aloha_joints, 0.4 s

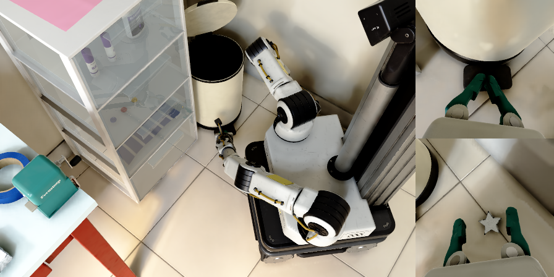R joints 71 86 -34 134 -30 -83 -155, -20 -424 77, 21 -55 -81, -95 -32 -3, 72. L joints -40 105 45 49 -137 -5 -117, 272 -381 29, -5 -75 -66, -100 7 0, 0. Torso joints 11. Camera 398 540 1559, -3 -51 -86, -99 12 -4
[-0.701, 1.841, 0.779, 0.850, -2.397, -0.094, -2.042, 0.00, 1.246, 1.495, -0.597, 2.346, -0.524, -1.446, -2.709, 0.99, 0.011]

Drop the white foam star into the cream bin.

[-0.717, 1.851, 0.763, 0.826, -2.392, -0.107, -2.030, 0.00, 1.221, 1.570, -0.541, 2.320, -0.384, -1.432, -2.684, 1.00, 0.011]
